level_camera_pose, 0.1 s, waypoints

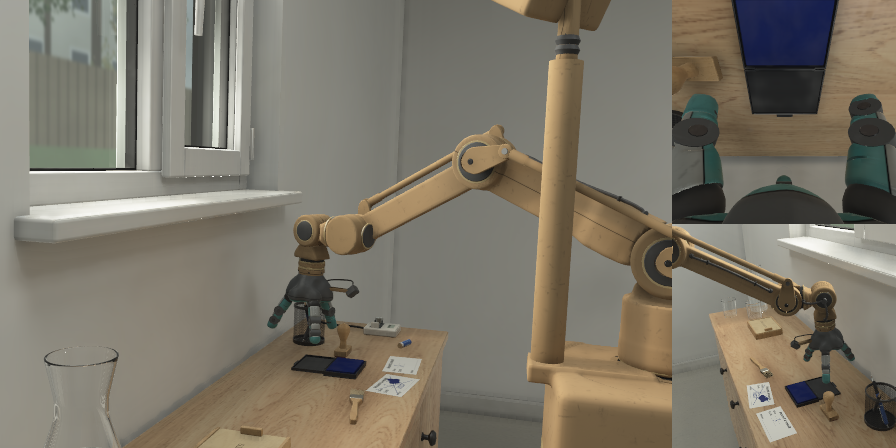R -52 371 1522, -5 100 1, -70 -3 -71, 133, tips 0 -80 120, 70 40 120, -70 40 120. Camera 463, 0 9 100, 100 -4 0
R487593631495600501430497429133t500500500i500500500m500500500

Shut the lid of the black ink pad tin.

R484598630495600501429497429133
